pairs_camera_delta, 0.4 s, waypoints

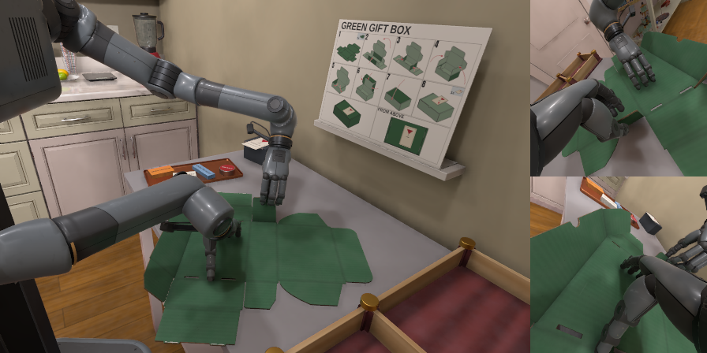R -112 186 787, -2 88 48, 9 -48 87, 96, tips 16 -33 111, 31 119 115, 6 121 116, -19 120 113. L 4 55 902, -14 88 45, 2 -45 89, 24, tips 17 -27 124, 25 -67 125, 6 -67 125, -14 -66 121. Base. Camera 529, 4 -89 -45

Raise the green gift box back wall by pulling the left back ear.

R: position x=-2 y=+7 z=+1 rotation rx=-1.5 ry=-0.5 rz=+0.4 grip=-1 thumb thumb_x=+0 thumb_y=+0 thumb_z=-1 index index_x=+0 index_y=+0 index_z=+0 middle middle_x=+0 middle_y=-6 middle_z=+3 ring ring_x=+0 ring_y=+0 ring_z=+0 | L: position x=+0 y=+6 z=+3 rotation rx=+0.2 ry=+0.1 rz=-0.2 grip=-15 thumb thumb_x=+2 thumb_y=-13 thumb_z=-4 index index_x=+0 index_y=+8 index_z=-2 middle middle_x=+0 middle_y=+5 middle_z=-2 ring ring_x=+0 ring_y=+1 ring_z=+0
